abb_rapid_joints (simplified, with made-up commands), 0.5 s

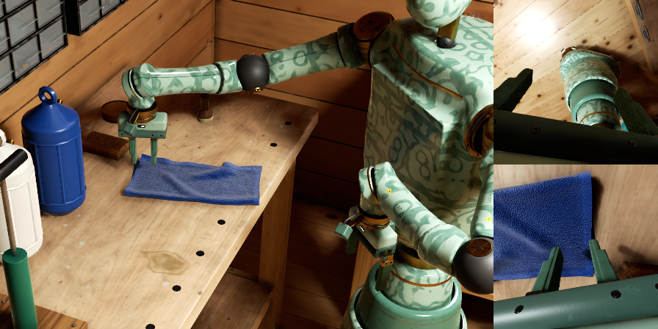R joints 67 29 -37 54 91 -126 -14, 602 -362 61, 0 0 -100, 91 -41 0, 36. L joints 83 49 -97 140 104 -104 125, 294 171 60, 0 0 -100, 0 -100 0, 110. Torso joints 352. Camera 1058 1177 1152, -35 -74 -57, -91 40 4
T_ROB_R: MoveAbsJ [66.7,29.5,-37.1,53.9,91.3,-125.7,-13.7], v10, fine, tool0;
T_ROB_R: g_MoveTo 36.4;
T_ROB_L: MoveAbsJ [83.2,49.1,-96.9,140.4,104.3,-104.1,125.2], v10, fine, tool0;
T_ROB_L: g_MoveTo 110.0;
Set_torso [352.4];

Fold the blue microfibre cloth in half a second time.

T_ROB_R: MoveAbsJ [66.0,28.4,-37.5,52.9,89.3,-123.2,-15.1], v30, fine, tool0;
